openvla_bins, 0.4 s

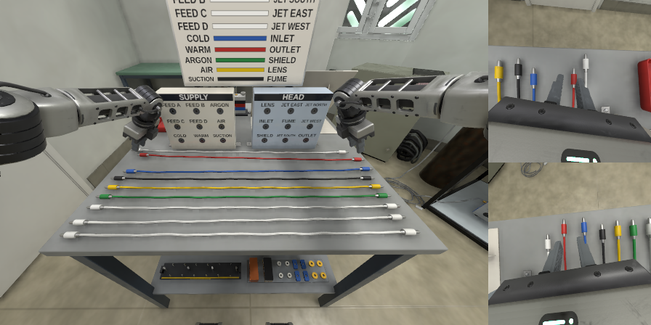R 389 -57 563, 51 61 60, 14 64 -76, 29. L -388 -64 599, -54 56 63, 21 -63 75, 25. Base. Head 0 40. Camera 404, 0 -76 -64

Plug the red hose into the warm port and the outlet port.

156 144 159 128 157 138 67 122 136 148 129 118 125 57 128 128 128 128 128
